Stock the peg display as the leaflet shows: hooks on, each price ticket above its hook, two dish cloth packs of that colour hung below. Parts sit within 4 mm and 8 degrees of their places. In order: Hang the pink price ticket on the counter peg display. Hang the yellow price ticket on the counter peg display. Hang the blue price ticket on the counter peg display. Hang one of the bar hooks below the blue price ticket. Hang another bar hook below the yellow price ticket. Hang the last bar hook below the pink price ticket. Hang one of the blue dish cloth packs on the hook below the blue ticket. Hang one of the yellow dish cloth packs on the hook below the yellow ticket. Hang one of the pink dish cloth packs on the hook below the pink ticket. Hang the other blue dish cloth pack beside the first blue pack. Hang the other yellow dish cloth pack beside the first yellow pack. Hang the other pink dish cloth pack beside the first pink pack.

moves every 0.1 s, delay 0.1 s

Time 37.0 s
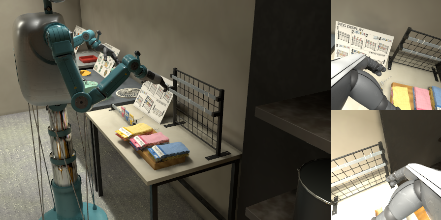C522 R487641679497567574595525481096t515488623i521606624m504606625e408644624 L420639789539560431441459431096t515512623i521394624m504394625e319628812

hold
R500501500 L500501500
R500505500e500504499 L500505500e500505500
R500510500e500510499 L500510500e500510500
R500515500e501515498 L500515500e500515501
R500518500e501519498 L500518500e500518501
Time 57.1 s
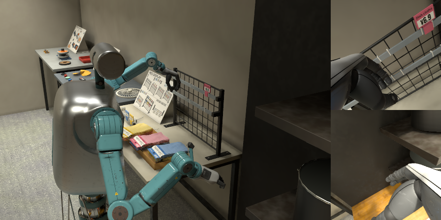C522 R544705562506567574592525471096t515488623i521606624m504606625e461707513 L512669744515598491415508447022t515472624i521435625m504435625e421659736

L466525526510501506500e450443503
L469523523510501506500e460424497
Re501501500 L468523523510500507500e475429492
L465524527511500507500
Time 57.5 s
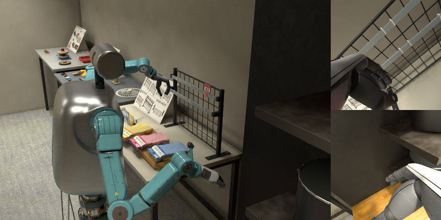C522 R544705562506567574592525471096t515488623i521606624m504606625e461708513 L498680755506600506414508450022t515472624i521435625m504435625e401638737

L463525528513501508500
L462529528514501508500
L464528527515501509500
L464528527515500509500
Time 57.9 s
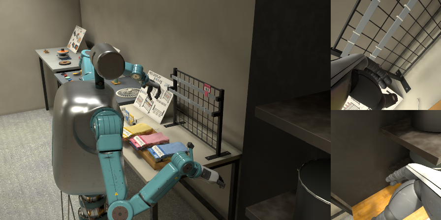C522 R544705562506567574592525471096t515488623i521606624m504606625e461707513 L482690767495597524413508452022t515472624i521435625m504435625e395621733

L464527527516500509500
L465527527517501510500
L467527525517501510500
L468526524516501510500
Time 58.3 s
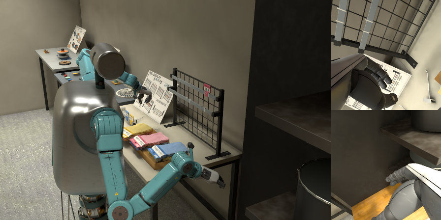C522 R544705562506567574592525471096t515488623i521606624m504606625e461707513 L466702779483588545411507454022t515472624i521435625m504435625e393621733

L468525524516501510500
L469525523517501510500
L473528520515500509500
L479533515512500507500
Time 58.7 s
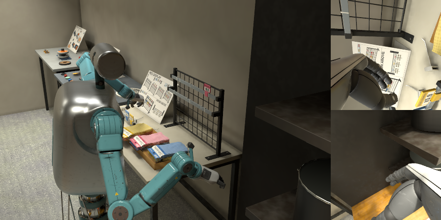C522 R544705562506567574592525471096t515488623i521606624m504606625e461707513 L452712790472571565410504457022t515472624i521435625m504435625e394627734

L487527509507501504500
L495512504
hold
hold
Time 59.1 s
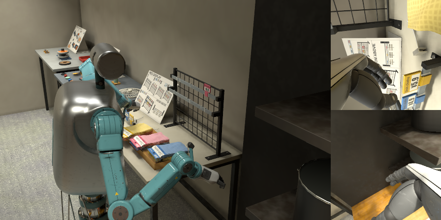C522 R544705562506567574592525471096t515488623i521606624m504606625e461707513 L446722795469561572409503458022t515472624i521435625m504435625e396635736

hold
L500507501501499500500
L501513502
L501516501
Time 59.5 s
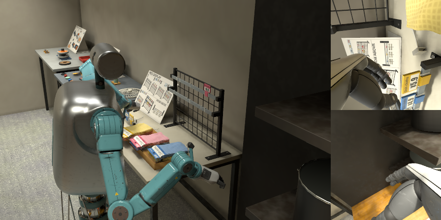C522 R544705562506567574592525471096t515488623i521606624m504606625e461707513 L446723795468561573410504457022t515472624i521435625m504435625e396636736

L501514501
L500512500
L500512500
L500511500
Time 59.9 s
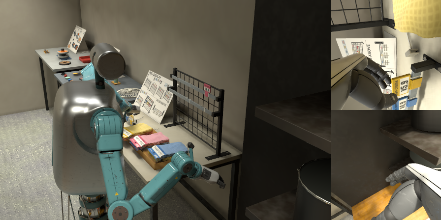C522 R544705562506567574592525471096t515488623i521606624m504606625e461707513 L446729796468561573410504457022t515472624i521435625m504435625e397641736

L500510500
hold
L500502500
hold
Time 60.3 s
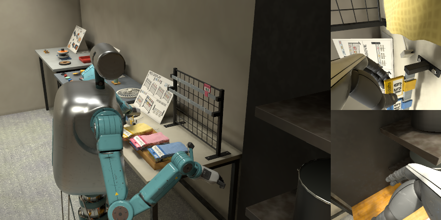C522 R544705562506567574592525471096t515488623i521606624m504606625e461707513 L446732796468561573410504457022t515472624i521435625m504435625e398644737

Lt500496500i500504500m500504500
hold
Lt500496500i500504500m500504500
Lt500497500i500504500m500505500
Lt500497500i500504500
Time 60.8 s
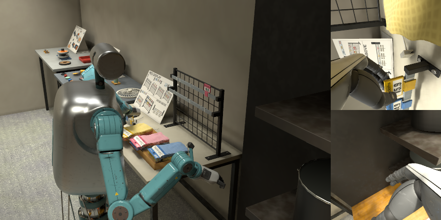C522 R544705562506567574592525471096t515488623i521606624m504606625e461707513 L446732796468561573410504457014t515468624i521439625m504439625e398644737

Lt500497500i500504500m500505500
Lt500497500i500505500m500505500
Lt500497500i500505500m500505500
Lt500497500i500505500m500505500
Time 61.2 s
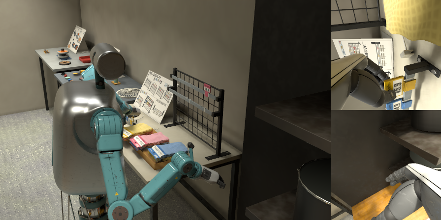C522 R544705562506567574592525471096t515488623i521606624m504606625e461707513 L446732796468561573410504457005t515465624i521444625m504445625e398644737

L500501500t500496500i500505500m500504500
Lt500497499i500502499m500501499
Lt501491497i500504497m500501498
Lt502487495i499506496m500503497
